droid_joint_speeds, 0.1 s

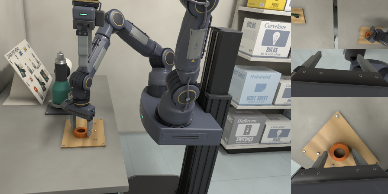R joints -30 67 8 83 -34 47 4, 445 101 34, 0 0 -100, 84 -54 0, 74. L joints 6 6 -4 70 -20 100 -13, 397 392 435, 0 0 -100, 0 -100 0, 110. Torso joints 502. Base. Camera 334 1027 595, -15 -91 -39, -99 12 10

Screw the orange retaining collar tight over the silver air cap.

[-0.01, 0.04, -0.01, -0.01, -0.01, -0.03, 0.01, 0.33, 0.00, 0.00, 0.00, 0.00, 0.00, 0.00, 0.00, 0.00, 0.000, 0.000, 0.000, 0.00]
